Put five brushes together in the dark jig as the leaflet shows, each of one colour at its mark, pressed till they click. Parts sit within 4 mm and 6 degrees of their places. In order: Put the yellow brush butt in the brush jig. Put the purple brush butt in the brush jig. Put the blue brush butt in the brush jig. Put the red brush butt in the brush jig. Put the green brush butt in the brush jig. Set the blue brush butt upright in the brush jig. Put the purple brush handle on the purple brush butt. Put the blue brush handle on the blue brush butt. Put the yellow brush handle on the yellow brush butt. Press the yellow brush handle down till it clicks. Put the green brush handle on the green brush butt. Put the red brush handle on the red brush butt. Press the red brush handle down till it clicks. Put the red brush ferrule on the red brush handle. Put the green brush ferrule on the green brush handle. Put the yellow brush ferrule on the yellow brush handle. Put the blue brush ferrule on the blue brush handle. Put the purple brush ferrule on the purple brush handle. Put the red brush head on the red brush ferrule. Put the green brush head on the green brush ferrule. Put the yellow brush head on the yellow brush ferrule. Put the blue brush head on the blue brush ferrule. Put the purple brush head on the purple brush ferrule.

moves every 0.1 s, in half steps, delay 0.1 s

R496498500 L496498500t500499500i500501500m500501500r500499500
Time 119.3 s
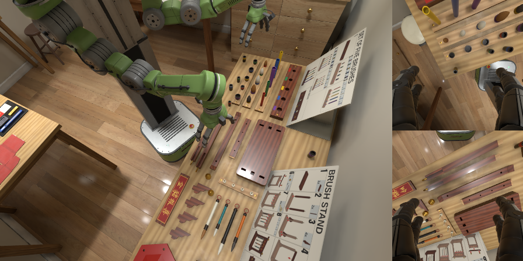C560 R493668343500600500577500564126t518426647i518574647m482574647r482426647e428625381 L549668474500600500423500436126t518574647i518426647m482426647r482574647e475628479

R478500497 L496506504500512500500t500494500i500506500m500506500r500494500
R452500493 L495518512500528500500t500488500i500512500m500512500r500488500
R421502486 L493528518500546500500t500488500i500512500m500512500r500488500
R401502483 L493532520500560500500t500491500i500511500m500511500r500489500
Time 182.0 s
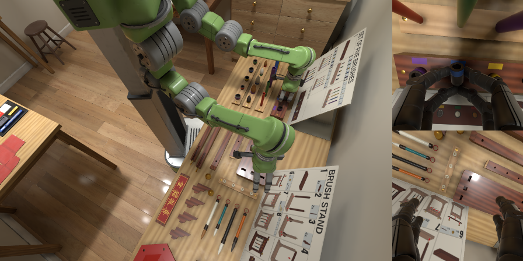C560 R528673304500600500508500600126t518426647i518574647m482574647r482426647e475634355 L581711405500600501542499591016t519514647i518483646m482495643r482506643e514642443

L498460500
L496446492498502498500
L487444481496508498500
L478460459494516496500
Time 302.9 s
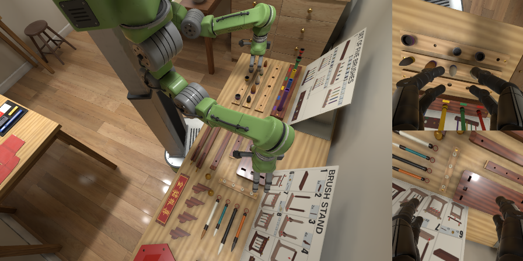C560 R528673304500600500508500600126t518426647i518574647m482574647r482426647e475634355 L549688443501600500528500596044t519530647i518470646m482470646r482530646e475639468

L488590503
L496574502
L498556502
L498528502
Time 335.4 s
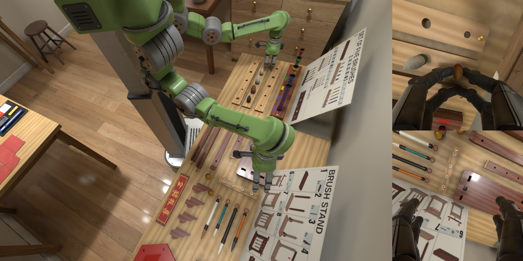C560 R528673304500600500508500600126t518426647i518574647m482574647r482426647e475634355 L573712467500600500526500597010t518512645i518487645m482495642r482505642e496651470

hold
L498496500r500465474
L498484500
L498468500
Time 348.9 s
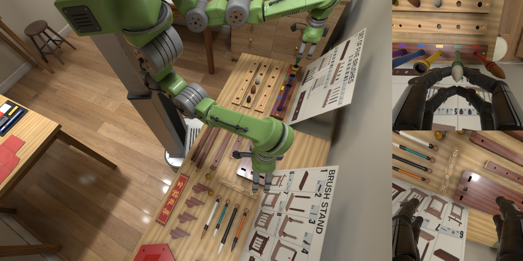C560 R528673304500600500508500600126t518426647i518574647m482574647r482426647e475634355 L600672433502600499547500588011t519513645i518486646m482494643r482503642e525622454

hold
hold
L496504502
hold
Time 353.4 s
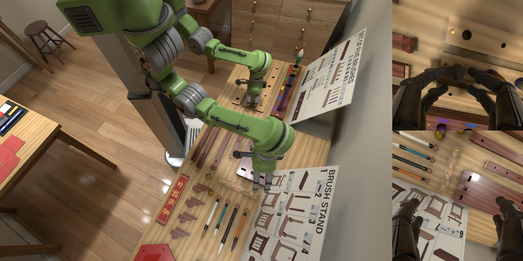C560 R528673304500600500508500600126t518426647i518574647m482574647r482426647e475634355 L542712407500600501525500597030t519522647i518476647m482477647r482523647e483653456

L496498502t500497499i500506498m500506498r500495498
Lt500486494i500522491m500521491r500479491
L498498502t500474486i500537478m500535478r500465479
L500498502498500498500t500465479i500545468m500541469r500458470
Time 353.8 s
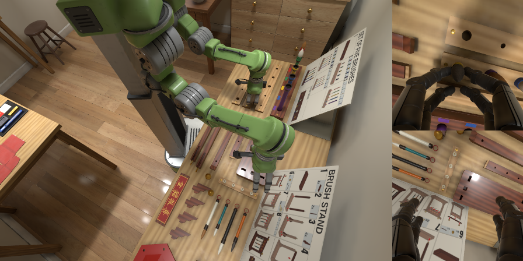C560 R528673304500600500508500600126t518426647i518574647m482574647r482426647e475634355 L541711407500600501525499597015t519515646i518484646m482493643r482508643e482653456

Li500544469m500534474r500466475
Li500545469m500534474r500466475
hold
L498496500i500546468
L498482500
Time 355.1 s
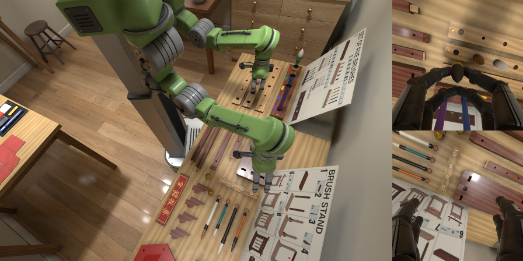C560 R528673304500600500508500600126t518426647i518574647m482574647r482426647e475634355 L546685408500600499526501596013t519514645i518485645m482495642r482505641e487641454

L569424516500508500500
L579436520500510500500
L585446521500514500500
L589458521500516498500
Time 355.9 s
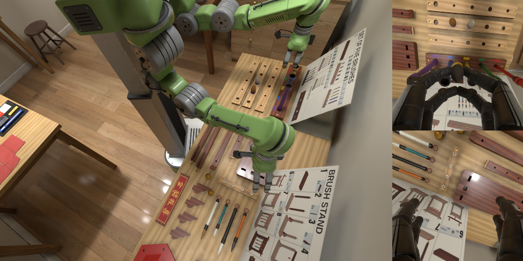C560 R528673304500600500508500600126t518426647i518574647m482574647r482426647e475634355 L580663415499600500543500591013t519514645i518485645m482495642r482505641e513621447

L551496515500504496500e540492498
L527500509e522500499
Le508504500
hold
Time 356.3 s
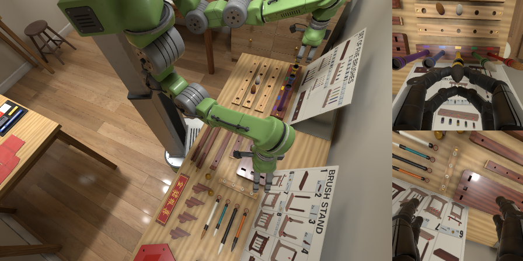C560 R528673304500600500508500600126t518426647i518574647m482574647r482426647e475635355 L592662418499600500546500589013t519514645i518485645m482495642r482505641e523617447

hold
L498514504
L498528504
L498530504
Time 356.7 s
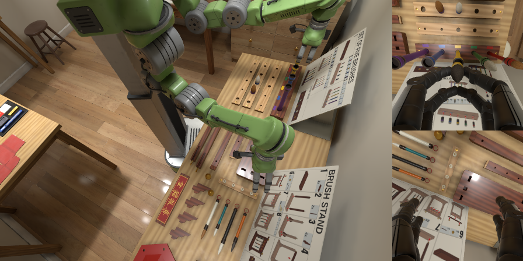C560 R528673304500600500508500600126t518426647i518574647m482574647r482426647e475635355 L592663418500600500546500589013t519514645i518485645m482495642r482505641e522619447

L498522502
L498518502500502502500
L498516502502502506500
L498516502504500508500
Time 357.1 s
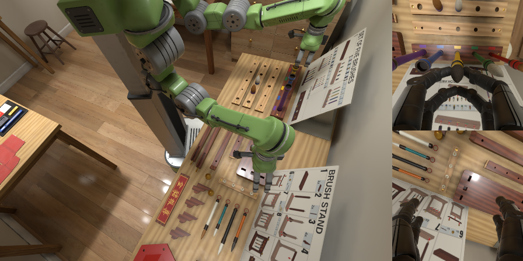C560 R528673304500600500508500600126t518426647i518574647m482574647r482426647e475635355 L592668418500600500546500589013t519514645i518484645m482495642r482505641e522622447

L498518502504500508500
L498516502498500498500
L494516504493500488500
L492516506491500484500
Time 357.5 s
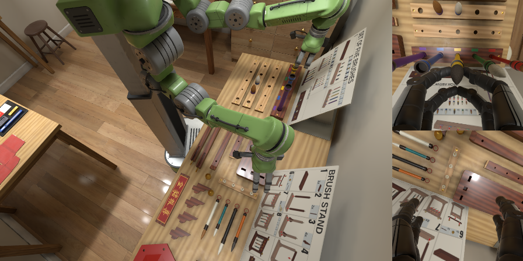C560 R528673304500600500508500600126t518426647i518574647m482574647r482426647e475635355 L592669418497600502547500588013t519513645i518484645m482495642r482505641e524620446

L492518506491500484500
L496520504498500494500
L496528502502500506500
L496532500505500510500
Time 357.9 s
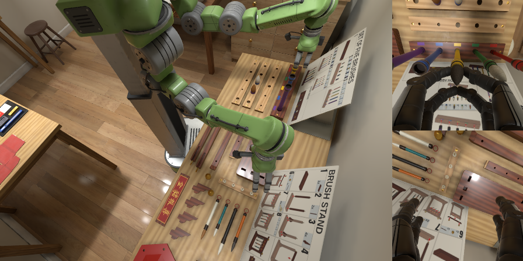C560 R528673304500600500508500600126t518426647i518574647m482574647r482426647e475635355 L592670419506600497547500589013t519513645i518484645m482495642r482505641e519626448

L496532502
L498516504502500504500
L498500504
L500498502
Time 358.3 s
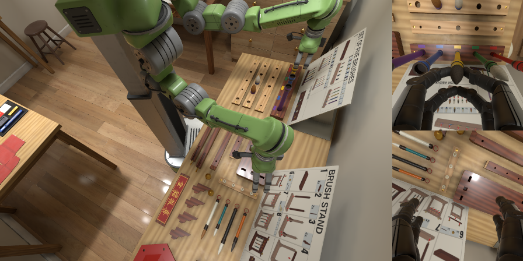C560 R528673304500600500508500600126t518426647i518574647m482574647r482426647e475635355 L592670418501600500547500589013t519513645i518484645m482495642r482505641e522624447

hold
L496500502
hold
hold
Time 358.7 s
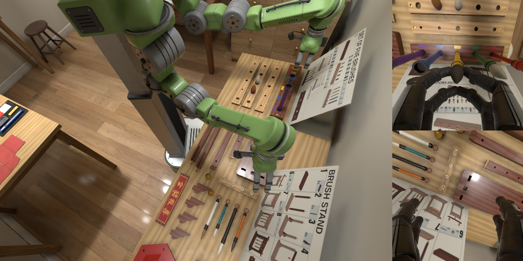C560 R528673304500600500508500600126t518426647i518574647m482574647r482426647e475635355 L592670418500600500546500589013t519513645i518484645m482495642r482505641e522623447

hold
Lt499475486i500537478m500527482r500473482
L498498502t500491496i500514495m500510495r500490495
Lt500501500i500500501m500500501r500500501
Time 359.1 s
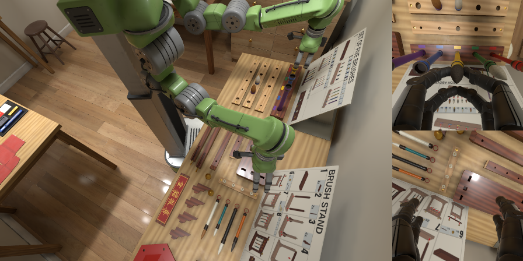C560 R528673304500600500508500600126t518426647i518574647m482574647r482426647e475635355 L592670418500600500546500589013t519513645i518484645m482495642r482505642e522623447

Lt500501500i500499500m500499500r500501500
Lt500501500i500499500m500499500r500501500
Lt500501499i500498499m500499499r500501499
Lt500505500i500495500m500493501r500508501
L498494502t500514501i500487501m500483503r500517503
L498474502t500514501m500480503r500520503
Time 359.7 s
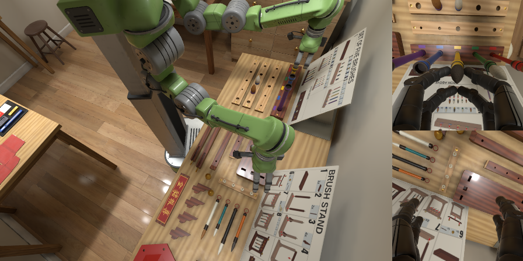C560 R528673304500600500508500600126t518426647i518574647m482574647r482426647e475635355 L592670418500600500546500589021t519517645i518481646m482492643r482508642e521623447

L498452502t500509501i500492501m500484503r500516503
L494444504i500497500m500490502r500510502
L484454509500498500500m500495501r500505501
L467474520500496502500
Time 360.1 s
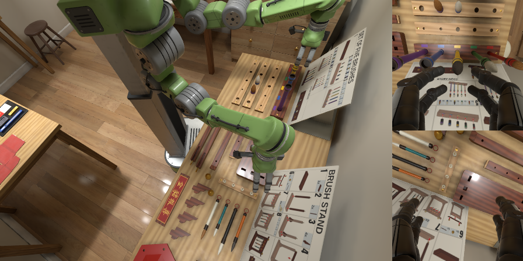C560 R528673304500600500508500600126t518426647i518574647m482574647r482426647e475634355 L592662418501600500546500589044t519530646i518470647m482472646r482528646e522618447

L448492531500492502500
L428510542500486502500m500499500
L416522547500482500500
L415538549500482502500e424550536
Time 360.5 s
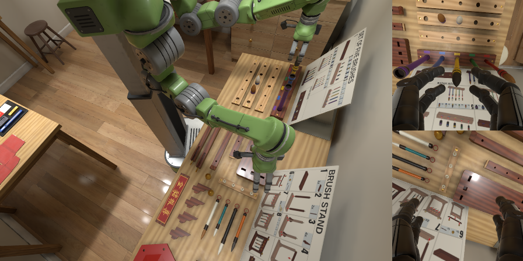C560 R528673304500600500508500600126t518426647i518574647m482574647r482426647e475634355 L582660423501600500541500591045t519530646i518470647m482470647r482530646e513619452

L418550545500484502500
L428566540500486504500
L438576535500486502500
L450588529500490502500
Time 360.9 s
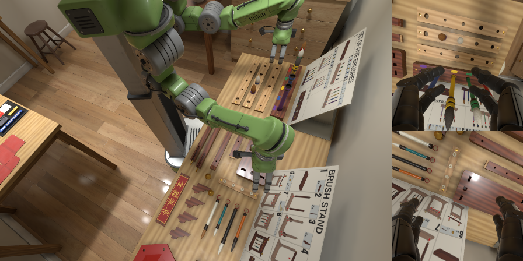C560 R528673304500600500508500600126t518426647i518574647m482574647r482426647e476635355 L566669432501600500530500595045t519530646i518470647m482470647r482530646e496629459

L461594522500494502500
L475600513
L484602509
L492598504
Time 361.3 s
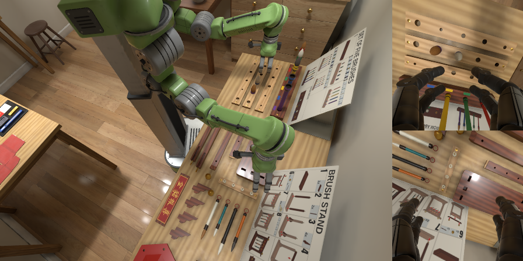C560 R528673304500600500508500600126t518426647i518574647m482574647r482426647e476635355 L558688437500600500525500597045t519530646i518470647m482470647r482530646e487641463

L496590502
L498574500
L498552502
L498528502
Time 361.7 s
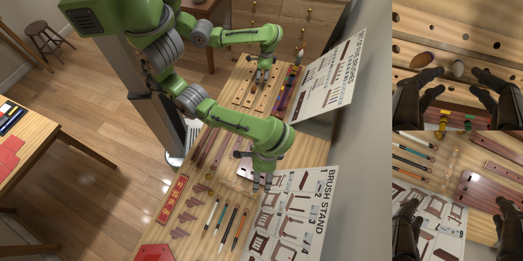C560 R528673304500600500508500600126t518426647i518574647m482574647r482426647e476635355 L557707437500600500525500597045t519530646i518470647m482470647r482530646e485649464

hold
hold
hold
L500500500t499498500i500503500m500503500r500497500
L502500500t499492500i500509500m500509500r500492500
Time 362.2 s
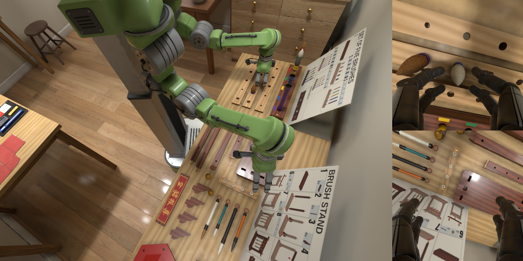C560 R528673304500600500508500600126t518426647i518574647m482574647r482426647e476635355 L557711437500600500525500597045t519530646i518470647m482470647r482530646e484651464

Lt500488500i500512500m500512500r500488500
Lt500488500i500512500m500512500r500488500
Lt500488500i500512500m500513500r500488500
L498498502502500500500t500496499i500506498m500507498r500494498
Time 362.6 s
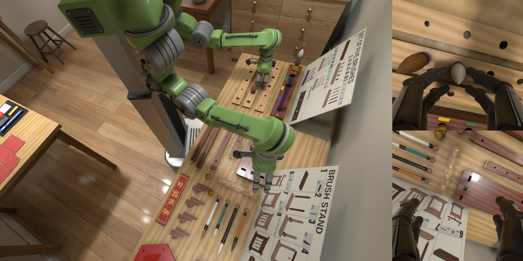C560 R528673304500600500508500600126t518426647i518574647m482574647r482426647e476635355 L557711437500600500525500597024t518519646i518480647m482480647r482520647e485651464

Lt500486494i500522490m500521490r500480491
Lt500474485i500539476m500534477r500466478
L498498500t500466478i500546467m500539470r500461471
Lt500467479i500545468m500532476r500467476
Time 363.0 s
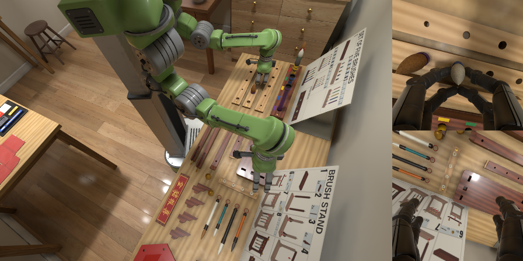C560 R528673304500600500508500600126t518426647i518574647m482574647r482426647e476635355 L557711437500600501525499597016t518516646i518484646m482495641r482506642e485651463

Lt500466479i500547467m500533476r500467476
L498496500t500467480
L498484500
L498468500
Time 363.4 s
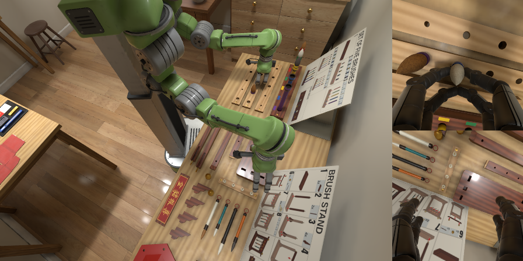C560 R528673304500600500508500600126t518426647i518574647m482574647r482426647e476635355 L557711437500600501525499597015t518514645i518483646m482496641r482505641e485651463

L500444500
L500426500
L502410498
L506402494e522462491
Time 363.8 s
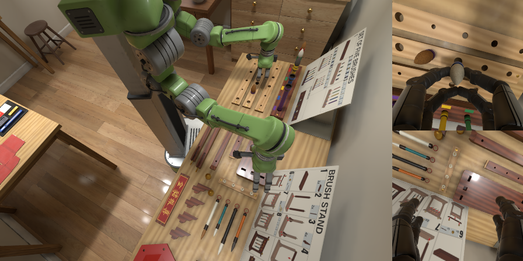C560 R528673304500600500508500600126t518426647i518574647m482574647r482426647e476635355 L558701437501600500525499597015t518514645i518483646m482496641r482505641e485647463

L511400485500502502500e533464484
L519402477500504502500e541464480
L526406469500506500500
L530410462500506500500
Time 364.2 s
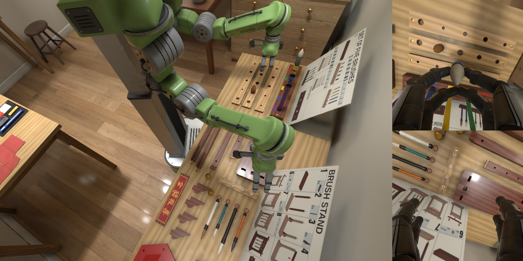C560 R528673304500600500508500600126t518426647i518574647m482574647r482426647e476635355 L560681434500600500527500596015t518514645i518483646m482496641r482505641e491639461

L535418452500510500500
L541426444500512500500
L547438437500514500500
L552448433500516500500
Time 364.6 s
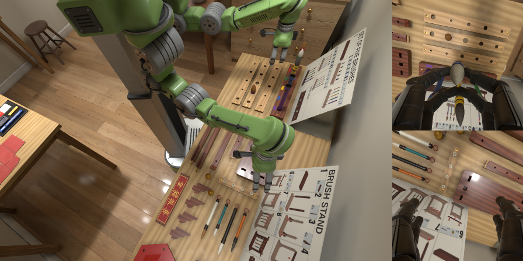C560 R528673304500600500508500600126t518426647i518574647m482574647r482426647e475635355 L568664424500600501533499594015t518514645i518483646m482496641r482505641e501626454

L554462429498516500500
L552474429498514498500
L543490440498512498500
L532502456498508496500
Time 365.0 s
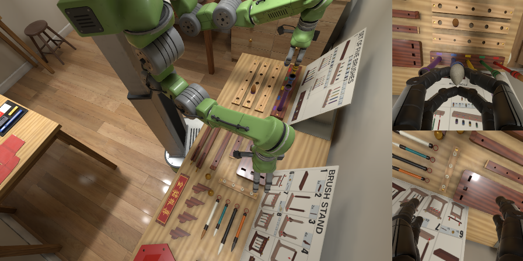C560 R528673304500600500508500600126t518426647i518574647m482574647r482426647e475635355 L578656411499600501542499591015t518514645i518483646m482496641r482505641e515616444

L517520477
L506530494
L500524502
hold
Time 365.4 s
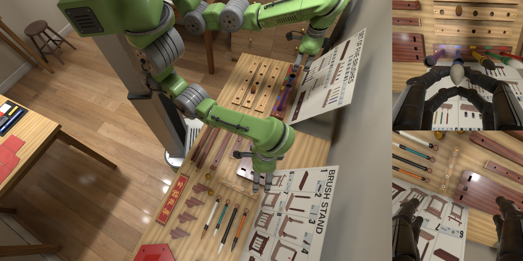C560 R528673304500600500508500600126t518426647i518574647m482574647r482426647e475635355 L584659403500600501546499589015t518514645i518483646m482496641r482505641e519617439

hold
hold
L498514504498500500500
L500528506496500500500
